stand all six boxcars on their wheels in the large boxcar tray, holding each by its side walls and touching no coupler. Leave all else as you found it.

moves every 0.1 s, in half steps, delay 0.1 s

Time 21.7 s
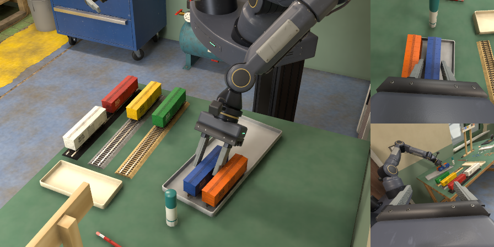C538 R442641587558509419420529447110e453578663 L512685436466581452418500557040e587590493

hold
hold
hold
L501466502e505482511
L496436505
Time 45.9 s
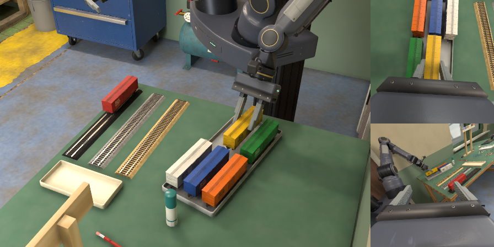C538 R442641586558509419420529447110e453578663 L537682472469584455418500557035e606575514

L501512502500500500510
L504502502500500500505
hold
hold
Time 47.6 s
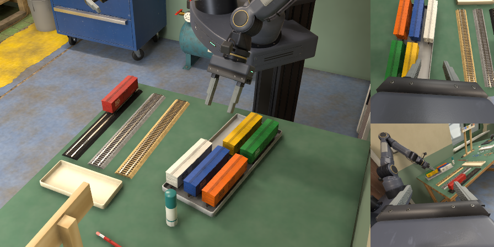C538 R442641587557509419420529447110e453578663 L519672483471584454415500553058e594569511

L416500555500494500500e421556426
L413500557500494500500e402554435
L412500555498496501500e390548448
L412498555498496501500e383544463
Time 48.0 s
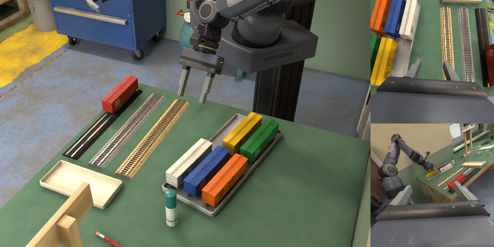C538 R442641587557509419420529447110e453578663 L499673496473584452413500549058e571583493

L412498555500494500500e379542475
L414500556500494500500e381540488
L413500557500494500500e381540498
L413500557500494500500
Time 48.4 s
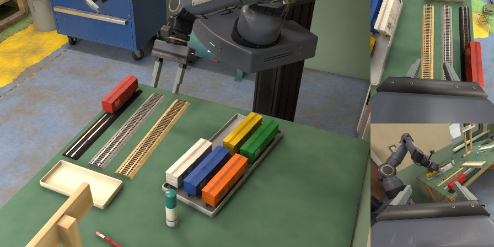C538 R442641587557509419420529447110e453578663 L480673507475583451411501546058e545592490

L412500555500494500500
L415498553500496503500
L417498552500496503500
L437500542500496500500e429528528
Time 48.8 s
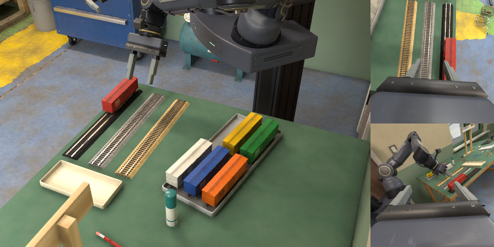C538 R442641587557509419420529447110e453578663 L461673519477583450409500542058e523597497

L456500531500496500500
L479498515
hold
L502498499
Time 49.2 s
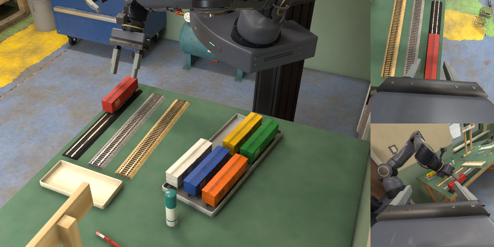C538 R441641587558509419420529447110e453578663 L453673525479583449408501539058e516600500

hold
hold
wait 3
L503498498
hold
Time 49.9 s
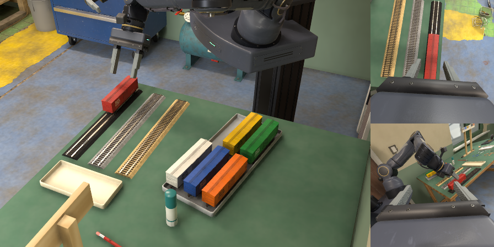C538 R442641587558509419420529447110e453578663 L453673524478583449408500540058e516600500

hold
hold
L495530479500502500500
L489560461
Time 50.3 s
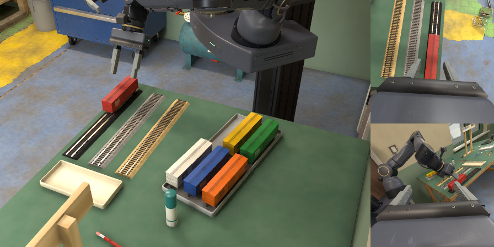C538 R442641587558509419420529447110e453578663 L452675522478583449408500540058e517601499

L491556463500502500500
L494532477500502500474
L497514490
L500506497
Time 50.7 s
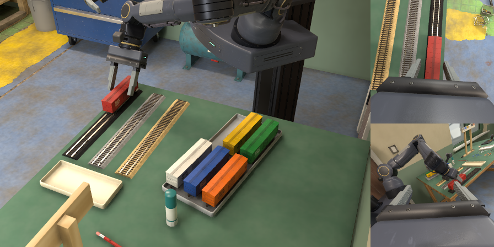C538 R442641587558509419420529447110e453578663 L450684517478583449409501541058e517606497

hold
hold
hold
hold
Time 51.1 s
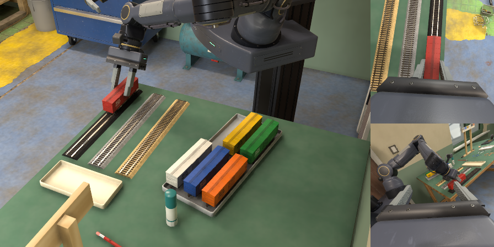C538 R442641587558509419420529447110e453578663 L450684517478583449409500541035e517606497

hold
L503498500500500500495
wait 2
L501482502
L504462499
L520446493e529470492
L542442483498502501500
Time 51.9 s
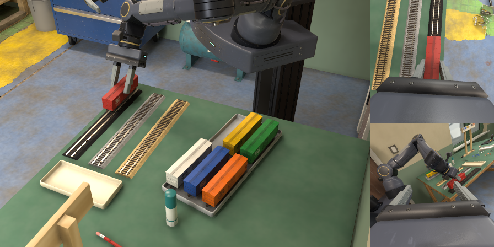C538 R441641587558509419420529447110e453578663 L450681517478583449409501541035e518604497

L564456469498504501500
L582476459500506500500
L591490455500506500500
L590494458500506500500e601472480
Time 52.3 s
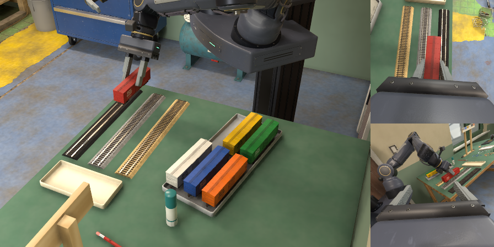C538 R442641587558509419420529447110e453578663 L463672510476583450410500544035e533595493

L592496457500506500500e606474486
L592498457500506500500
L590496458500506500500
L593496458500506500500
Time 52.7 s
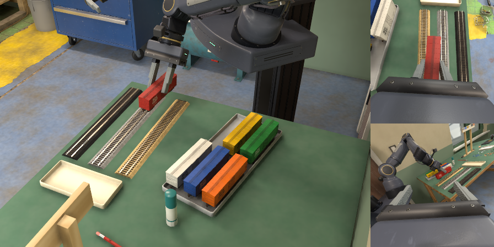C538 R442641587558509419420529447110e453578663 L482672501473583451412500548035e556588490

L592496457500506500500e610460535
L592496457500506500500
L594496456499506498500
L593496458499506498500
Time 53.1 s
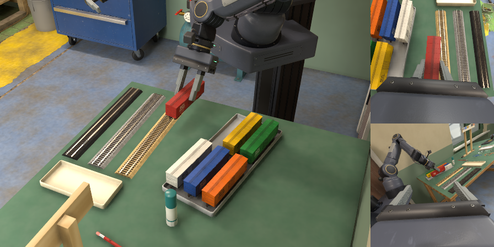C538 R442641587558509419420529447110e453578663 L501671491471583453415500552035e580579498

L595498457500506500500e572452577
L590498458500506500500e557456577
L570496467
L550496477500502500500
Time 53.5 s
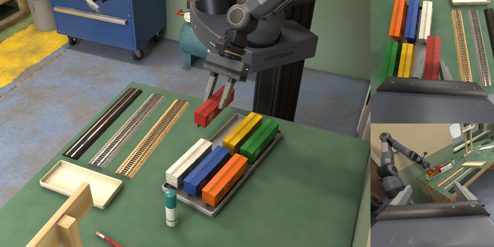C538 R442641587558509419420529447110e453578663 L521671482469583454417500556035e595568513

L526498489
L510498497
hold
hold
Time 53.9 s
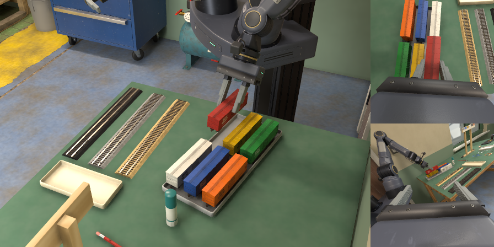C538 R442641587558509419420529447110e453578663 L527671478468583455418500557035e597564519

hold
hold
hold
L500498503
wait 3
L501534502
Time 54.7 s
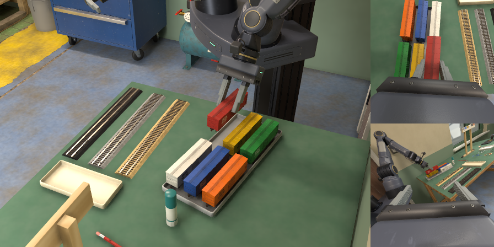C538 R442641587558509419420529447110e453578663 L527671479469583455418500557035e597564519

L501566502
L500570503
L500550503
L501528504
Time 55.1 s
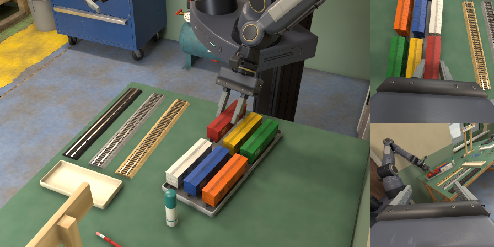C538 R442641586558509419420529447110e453578663 L527683479468583455418500557035e604583505

L502512503500500500510
L503502500500500500505
L501500502
hold
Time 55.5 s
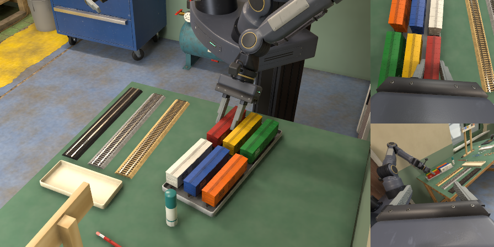C538 R442641587558509419420529447110e453578663 L527686479468583455418500557035e604585504

hold
hold
hold
hold
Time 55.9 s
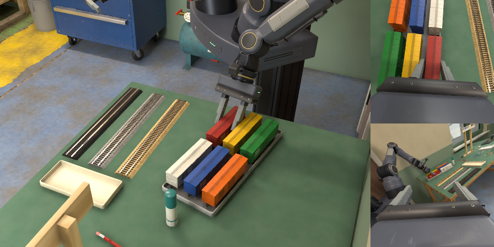C538 R442641587558509419420529447110e453578663 L527686479468583455418500557040e604586504

hold
L503464500e492456527
L501430502e476408559
L496420505e460392572
L489430508500500500540
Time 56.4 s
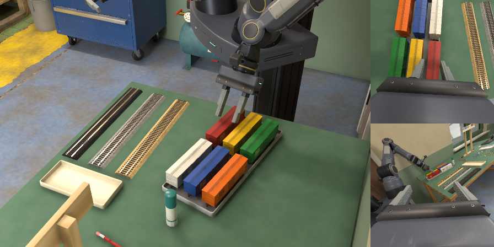C538 R442641586558509419420529447110e453578663 L527677479469583455418500557040e602576510

L475434510
L463440514
L462454515
L468468513
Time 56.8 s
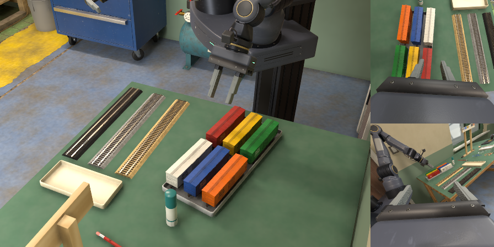C538 R442641587558509419420529447110e453578663 L520664481469583455418500557050e589558525

L483484507
hold
L503498500
hold
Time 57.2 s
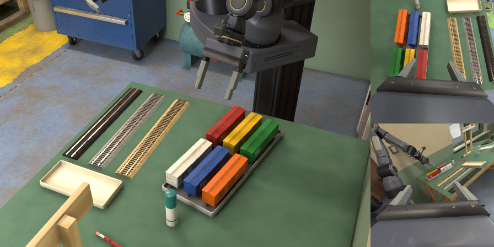C538 R442641587558509419420529447110e453578663 L517661482469583455418500557080e585554529

L501498502
hold
hold
hold
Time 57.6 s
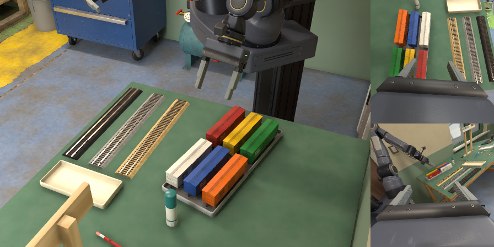C538 R442641587558509419420529447110e453578663 L517661482469583455418500557080e584554529

hold
hold
hold
hold
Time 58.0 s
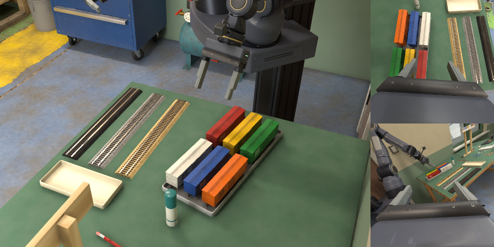C538 R442641587558509419420529447110e453578663 L517661482469583455418500557080e584554529

done
